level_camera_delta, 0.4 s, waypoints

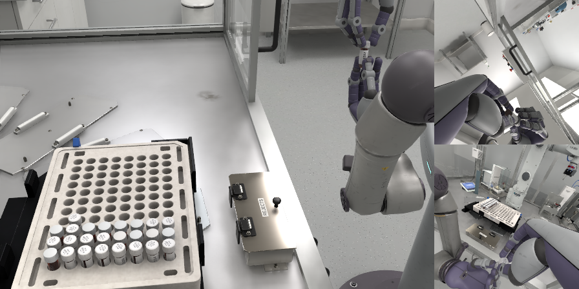R 280 322 817, 4 96 -26, -98 -2 -21, 10, tips 16 36 136, 23 62 138, 5 63 137, -12 58 134. L 285 371 805, -9 -94 32, 8 -33 -94, 1, tips 16 -42 136, 24 -64 138, 6 -54 138, -12 -55 134. Camera 617, 0 57 82, 100 0 0

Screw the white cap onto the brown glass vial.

R498500499503563485490t503517495i499489496m500493497r500500500 L500500500500500500499t507475490i498530484m500500500r500500500
